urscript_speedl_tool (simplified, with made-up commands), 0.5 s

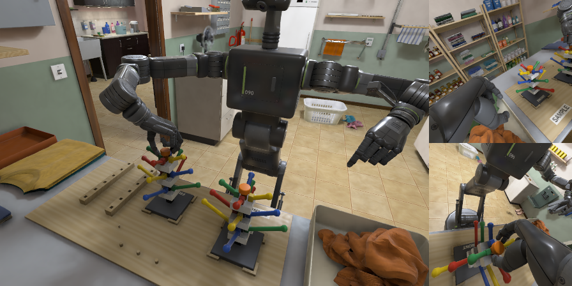R -150 397 630, 1 100 0, 93 -1 38, 34, tips 15 22 124, 24 71 125, 6 71 125, -10 40 66, -21 39 60. L 364 332 492, -41 91 2, 61 26 75, 18, tips 15 -24 124, 16 -70 125, 6 -44 74, -10 -40 66, -22 -39 60. Base. Camera 644, 1 50 86, 100 -2 0

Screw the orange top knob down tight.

right: speedl(in_tool([-0.004, 0.001, 0.000, 0.00, 0.01, -1.69]), a=5)
right: rq_move(165)
right: set_thumb([0.000, 0.000, 0.000])
right: set_index([0.000, 0.000, 0.000])
right: set_middle([0.000, 0.000, 0.000])
right: set_ring([0.000, 0.000, 0.000])
right: set_little([0.000, 0.000, 0.000])
left: speedl(in_tool([-0.002, 0.000, 0.000, 0.00, 0.00, 0.00]), a=5)
left: rq_move(208)
left: set_thumb([0.000, 0.000, 0.000])
left: set_index([0.000, 0.000, 0.000])
left: set_middle([0.000, 0.000, 0.000])
left: set_ring([0.000, 0.000, 0.000])
left: set_little([0.000, 0.000, 0.000])
set_base([0.000, 0.000, 0.000])
